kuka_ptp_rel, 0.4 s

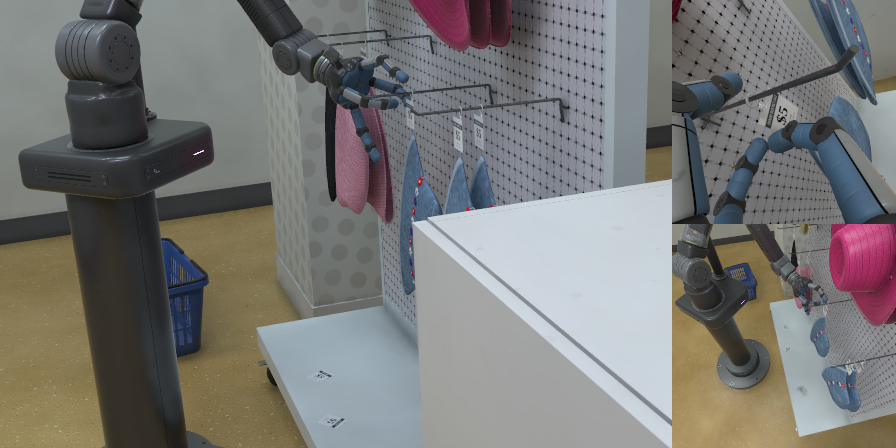R joints -87 38 -46 127 -105 37 -15, 519 211 888, 92 -20 -34, -33 7 -94, 150, tips 0 -57 147, -8 1 132, 0 113 129, -34 0 146. Camera 1366 -1437 1298, -49 81 -32, 87 49 -7

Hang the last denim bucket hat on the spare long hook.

PTP_REL {A1 0.27, A2 0.09, A3 0.15, A4 -0.26, A5 -0.30, A6 -0.07, A7 0.02}
